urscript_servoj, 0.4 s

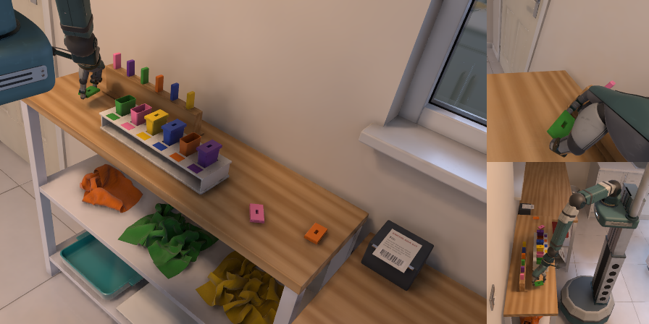R joints -40 83 78 -19 15, 518 409 48, -7 14 -99, 89 46 0, 36, tips 15 11 124, 15 81 126, 7 44 69. Torso joints 936. Camera -194 -680 737, 67 46 -58, 64 -75 15
servoj([-0.6897, 1.4466, 1.3660, -0.3384, 0.2639])
rq_move(159)
set_thumb([0.015, 0.011, 0.124])
set_index([0.015, 0.081, 0.126])
set_middle([0.007, 0.044, 0.069])
set_torso([0.936])

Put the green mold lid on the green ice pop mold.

servoj([-0.5795, 1.2562, 1.6841, -0.4580, 0.2537])
rq_move(198)
set_thumb([0.015, 0.022, 0.124])
set_index([0.015, 0.070, 0.125])
set_middle([0.007, 0.044, 0.065])
